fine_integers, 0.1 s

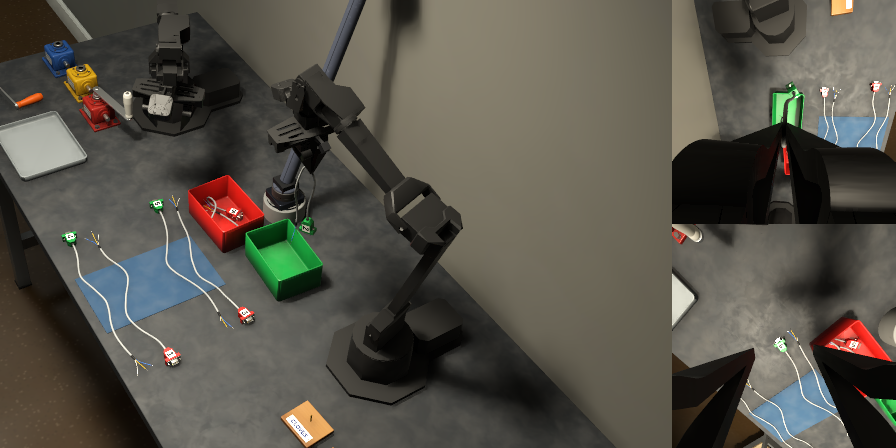R 201 -184 207, 3 -6 -100, -79 61 -6, 53. L 113 242 375, -8 1 -100, 99 -7 -8, 3. Camera 874 1291 1495, -45 -56 -70, -83 55 9
20077,-18362,20652,-13829,28173,-991,5283,11250,24184,37497,-22563,-20996,747,268

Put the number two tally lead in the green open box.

20075,-18346,20650,-13846,28163,-982,5282,11171,24499,35007,-22485,-21086,738,0
